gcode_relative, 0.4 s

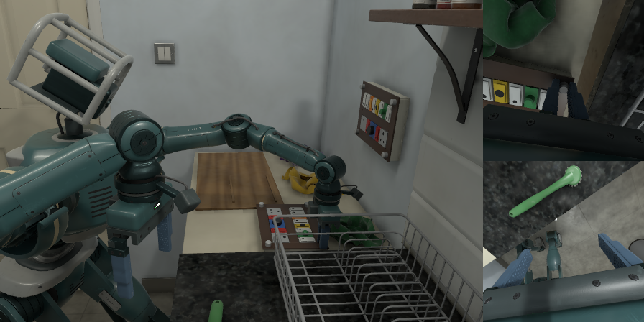R 382 -298 249, 0 0 -100, 0 -100 0, 110. L 621 183 45, 0 0 -100, 32 -95 0, 15. Base. Camera 659 -743 617, -26 90 -36, 96 29 2

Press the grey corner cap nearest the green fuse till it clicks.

T2 G91 G1 X-0.3 Y-0.2 Z7.7 A0.0 B0.0 C0.0 S29.8
